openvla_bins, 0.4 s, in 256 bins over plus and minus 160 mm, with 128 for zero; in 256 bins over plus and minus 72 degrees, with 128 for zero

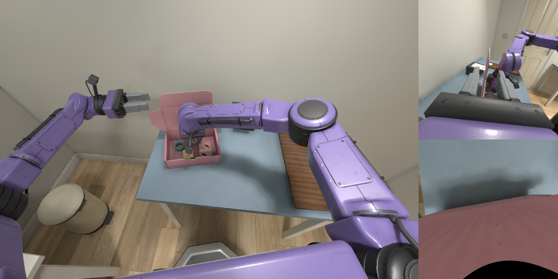R -69 -4 754, -4 32 95, 99 -10 8, 48. L -222 -132 595, 99 -11 9, 14 79 -59, 39. Base. Head -8 53. Camera 634, 0 -60 -80

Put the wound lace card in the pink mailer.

166 101 93 128 131 132 130 128 128 128 128 128 128 106 128 128 128 128 128
